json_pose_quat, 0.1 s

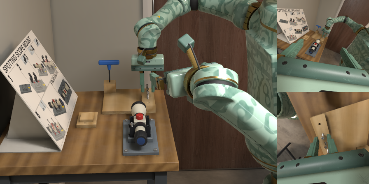R 442 -279 70, -1 0 -100, 100 -5 -1, 25. L 396 285 327, 19 -96 -18, -97 -21 10, 110. Base. Camera 510 1241 666, -2 -93 -37, -100 3 -1
{"right": {"position": [0.442, -0.279, 0.070], "rotation": [0.001, -0.724, -0.689, 0.002], "gripper": 0.025}, "left": {"position": [0.396, 0.285, 0.327], "rotation": [0.431, 0.619, -0.455, 0.474], "gripper": 0.110}, "base": [0.000, 0.000, 0.000]}

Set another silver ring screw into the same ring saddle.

{"right": {"position": [0.442, -0.279, 0.066], "rotation": [0.001, -0.724, -0.690, 0.002]}}
